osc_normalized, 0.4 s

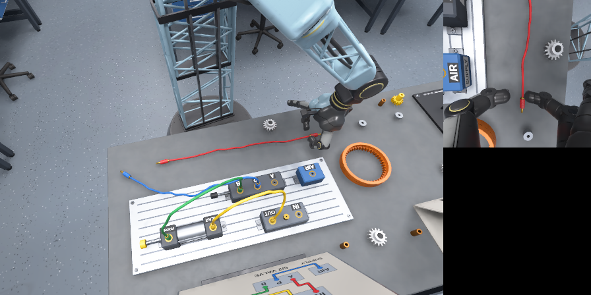R 570 166 59, -13 -18 -98, -98 20 9, 24, tips 0 -25 158, 30 124 157, 0 23 160, -30 119 162. Base. Camera 906 -273 781, -48 18 -86, 37 93 -2

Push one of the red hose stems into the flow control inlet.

[-0.095, 0.225, -0.090, 0.238, -0.035, -0.032, 0.68, 0.000, 0.000, 0.000, 0.000, 0.000, 0.000, 0.000, 0.000, 0.000, 0.000, 0.000, 0.000, 0.000, 0.000, 0.000]
